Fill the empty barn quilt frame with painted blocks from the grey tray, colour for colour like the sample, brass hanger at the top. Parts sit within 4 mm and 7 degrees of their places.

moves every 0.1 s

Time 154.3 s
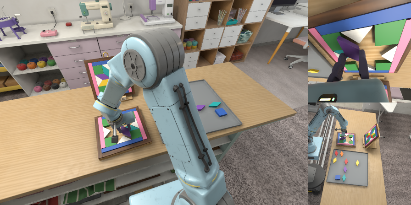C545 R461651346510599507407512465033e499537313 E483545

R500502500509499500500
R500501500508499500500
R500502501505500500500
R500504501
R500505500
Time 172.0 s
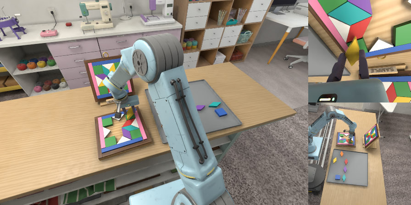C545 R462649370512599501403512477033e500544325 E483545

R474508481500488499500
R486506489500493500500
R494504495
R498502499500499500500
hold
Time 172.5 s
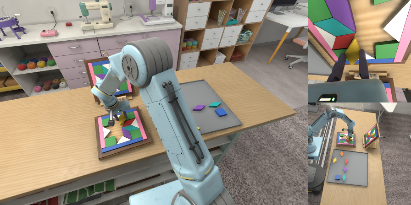C545 R454652364513599503407513465033e495545324 E483545

hold
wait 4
R500503500
R500506500501500500500
R500508500
R500508499
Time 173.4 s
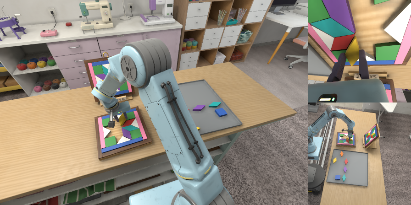C545 R454653364513599504407513465033e494546325 E483545

R500508500
R501507501
R501505501
hold
R500501500
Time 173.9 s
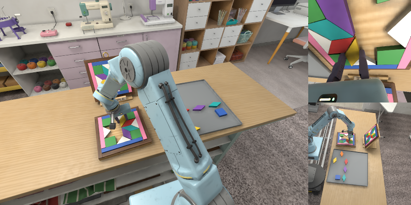C545 R455657364513599504407513465033e493548326 E483545

hold
hold
hold
R500500500500500500510
R500500500500500500506
hold
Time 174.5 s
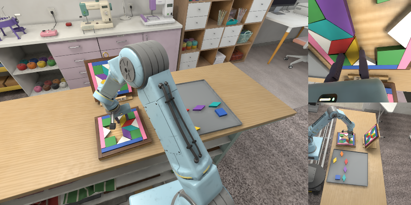C545 R455657364513599504407513465038e493548326 E483545

hold
hold
hold
R499494500
R500488500
R504483500500501500500
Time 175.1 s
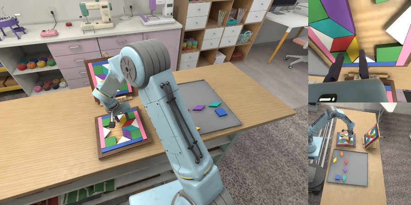C545 R455654364513599504407513465039e494547325 E483545

R510482502500502500500
R523484507499506500500
R537488511499510501500e526489501
R548493514500512502500e530489502
R555496517500514502500e531490502
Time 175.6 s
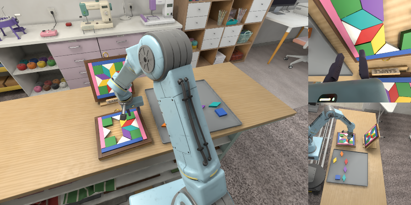C545 R473647370511599501403511481039e505541324 E483545

R559498518500515501500e530493503
R559500517500515501500
R559500517500515501500
R559500518500515502500
R559500518500515502500
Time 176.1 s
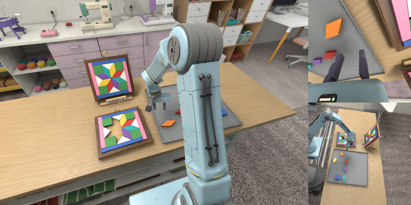C545 R505647380508600498401508509039e521538326 E483545

R559500517500514501500
R559500518500514501500
R559500518501515501500
R558500518501515501500
R559500518501515502500
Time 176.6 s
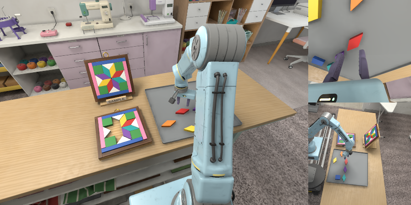C545 R537647390505600497407506537039e536539330 E483545

R558500518501515502500
R558501517501515501500
R558504518501515501500
R559507518501515501500e532517514
R558511517501514501500
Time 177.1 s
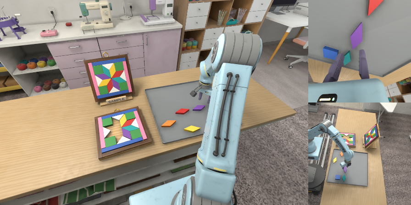C545 R569649400501600498421502561039e551546337 E483545

R554513516501514501500
R544514514501511501500
R532513510501508500500
R519510505501505500500
R508506503
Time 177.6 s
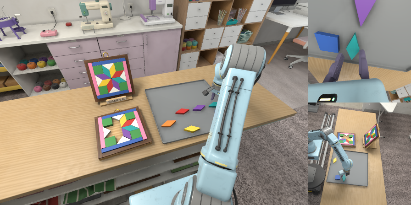C545 R587656405500600499432501573039e563556343 E483545

R502503501
hold
hold
hold
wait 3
R500505500
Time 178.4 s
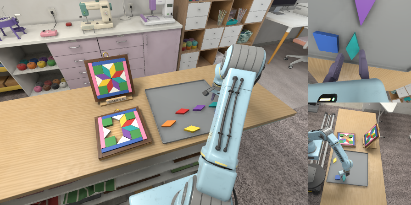C545 R588656406500600499432501573039e563557344 E483545

R500510499
R500512499500501500500
R499510499
R499507500
R500503500
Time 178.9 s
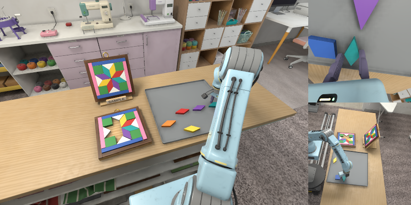C545 R587661405500600499432501574039e564559345 E483545

R500501500
R500501500500500500488
hold
hold
hold
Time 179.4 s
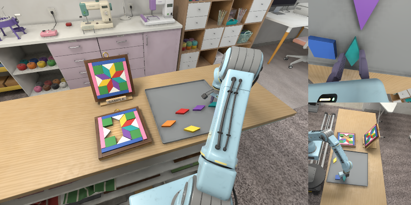C545 R587662405500600499432501574033e564559346 E483545

hold
hold
R500491500500500500490
R500482500
R496473498500498500500
R489470496500495500500
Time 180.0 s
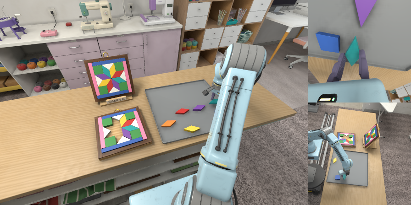C545 R586653405500600499431501572033e562556343 E483545

R476471492500490499500
R463477487499485499500
R450486483498480499500
R443493481499477499500
R440498480499475499500
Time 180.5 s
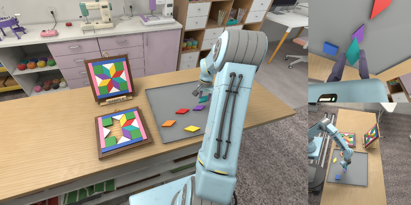C545 R562644396502600499410503544033e551543333 E483545

R439500480499475499500
R438501480499475499500
R439500480499476498500e479490489
R439500480500475498500e479491489
R440500480500475499500
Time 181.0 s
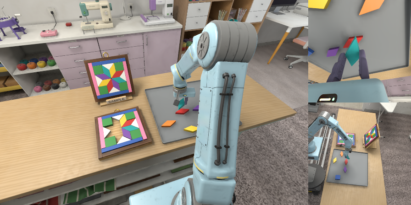C545 R528644385506600500400506498033e538537327 E483545

R438500480500475499500
R439500480500476499500
R440500481500475499500
R440500481500475499500
R438500480500475499500
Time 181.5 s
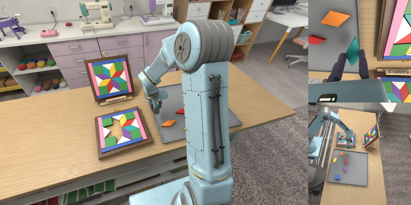C545 R495644374507600503412508452033e525535323 E483545

R438501480501475499500
R439503480501475499500
R439506481501476499500
R440509481501476499500
R444511482501478499500
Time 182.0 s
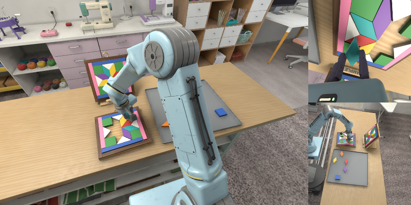C545 R462647363507599508444510418033e509539323 E483545

R455511485501482500500
R467510489501487500500
R481507494501492500500
R491505498
R498503500500499500500
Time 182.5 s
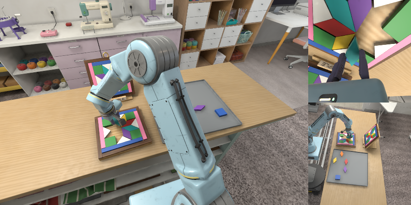C545 R449651358506599510459512410033e499544324 E483545

R500501500
hold
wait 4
R500503500
R500505501
R499507501
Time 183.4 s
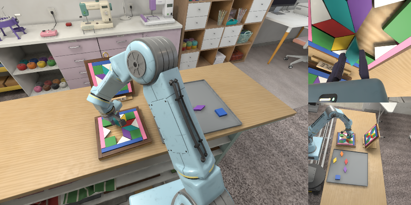C545 R449653359506599510459512409033e498545325 E483545

R499508500501500500500
R500508500
R501508501
R500506502
hold
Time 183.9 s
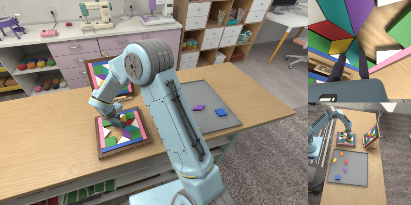C545 R449657359506599511459512410033e496546326 E483545

R500500501
hold
R500500500
hold
R500500500500500500510
R500500500500500500506
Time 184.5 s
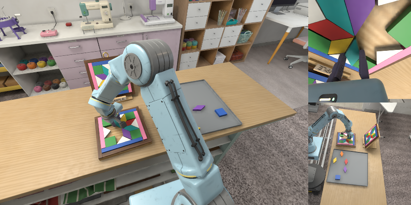C545 R449657359506599511459512410033e496547326 E483545

hold
hold
hold
hold
R500494500
R500488499
